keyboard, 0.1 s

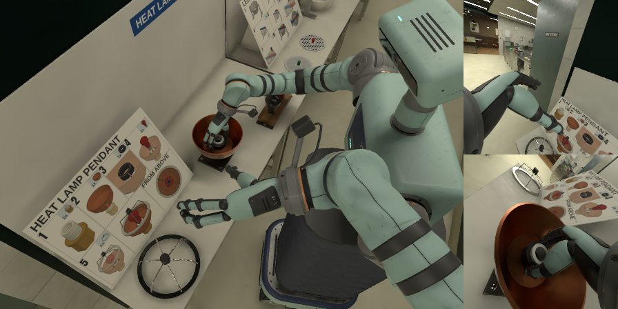R -44 860 630, 1 100 -1, -76 0 -65, 48, tips 13 9 105, 18 69 105, 3 69 105. L -33 421 220, -67 53 52, 66 13 74, 81, tips 13 10 103, 18 -89 104, 3 -89 105. Base. Camera 935, 0 83 56, 100 0 0

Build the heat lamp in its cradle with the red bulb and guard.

R> e1 x1 thumb -1 -5 0 index 0 4 0 middle 0 2 0
